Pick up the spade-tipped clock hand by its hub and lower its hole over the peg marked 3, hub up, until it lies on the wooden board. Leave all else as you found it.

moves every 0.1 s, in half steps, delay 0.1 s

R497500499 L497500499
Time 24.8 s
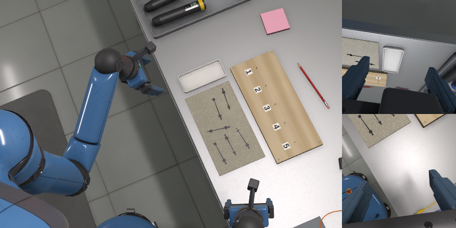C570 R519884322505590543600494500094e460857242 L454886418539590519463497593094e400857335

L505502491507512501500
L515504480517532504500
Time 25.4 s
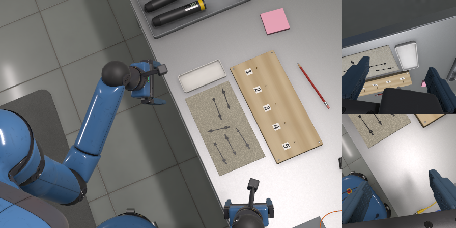C570 R519884322505590543600494500094e460857242 L462888409543588522514469594094e398858327

L539512455543574514500
L539512455544574516500
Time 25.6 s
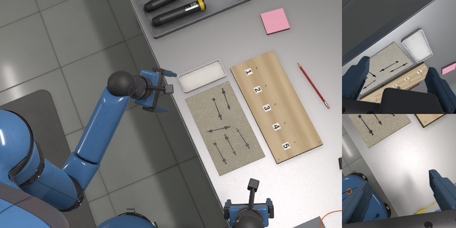C570 R519884322505590543600494500094e460857242 L466889404544586525541456580094e396858324

L537512455544572516500
L538514453546572515500
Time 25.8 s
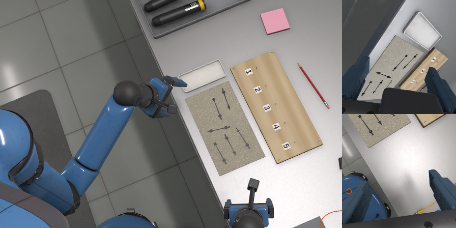C570 R519884322505590543600494500094e460857242 L472891398547584527568446550094e394858321

L538514453547572517500
L537516454547570519500
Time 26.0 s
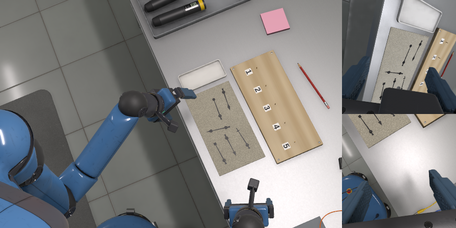C570 R519884322505590543600494500094e460857242 L475892394548583529579445527094e391858319

L537516455547570519500
L537516455548568521500
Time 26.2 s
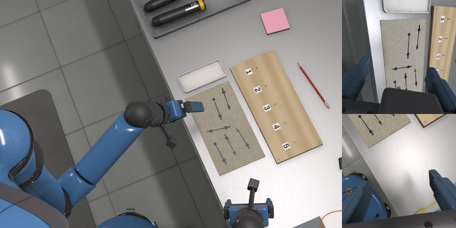C570 R519884322505590543600494500094e460857242 L480894389550581531586449494094e389858318

L537518455548568521500
L535520454549568522500
